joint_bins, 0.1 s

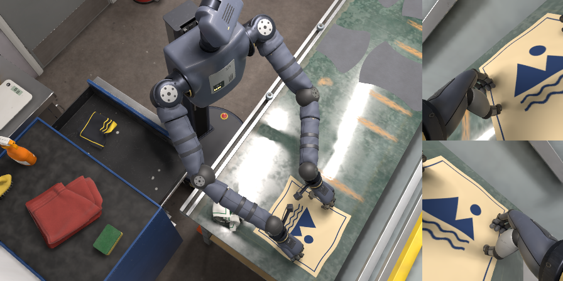R joints 60 14 -56 41 48 -46 6, 745 -158 15, 0 0 -100, 96 26 0, 44, tips 15 17 124, 21 76 125, 4 76 125, -12 76 122, -28 78 109. L joints 59 9 -71 58 22 -69 69, 687 60 15, 1 0 -100, -96 -26 -1, 43, tips 15 -17 124, 21 -76 125, 4 -76 125, -12 -76 122, -27 -78 110. Torso joints 709. Base. Camera 697 -503 1581, -31 23 -92, 63 78 -2

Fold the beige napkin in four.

128 128 128 128 128 128 128 29 129 137 125 128 123 127 128 125 127 128 128 128 128 127 128 128 128 128 129 128 128 128 35 129 120 125 128 133 127 128 130 127 128 128 128 128 128 128 128 128 128 128
